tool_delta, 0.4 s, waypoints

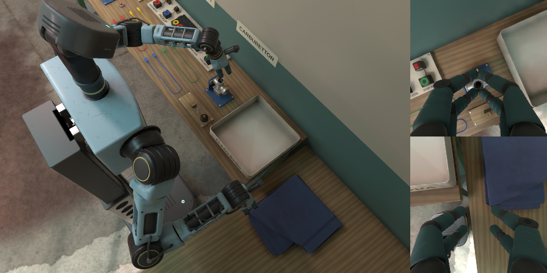R 147 1101 233, 25 96 15, 51 0 -86, 40, tips 19 -28 131, 19 28 131, -19 28 131, -19 -28 131. L 83 1033 760, 33 94 8, 21 1 -98, 0, tips 19 5 131, 19 -8 130, -19 -8 131, -19 8 131. Base. Camera 2074, 0 91 40, 100 0 0

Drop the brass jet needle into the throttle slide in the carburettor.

R500499500500500499501t500500500i500501500m500500500r500500500 L491501528498500500500t500498499i500504499m500505498r500495498 B500500500
